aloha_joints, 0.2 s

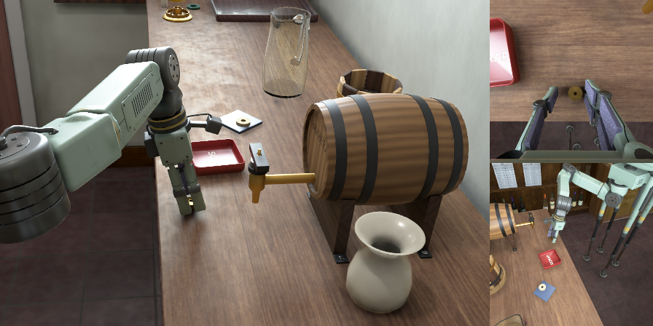R joints 63 103 -86 117 -90 83 72, 711 -43 24, 23 -7 -97, -29 -96 0, 47. Torso joints 580. Camera 387 -866 637, 39 76 -52, 90 -43 6
[1.106, 1.805, -1.503, 2.046, -1.566, 1.445, 1.255, 0.39, 0.580]

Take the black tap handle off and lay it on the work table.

[1.109, 1.821, -1.477, 2.035, -1.538, 1.461, 1.243, 0.72, 0.581]
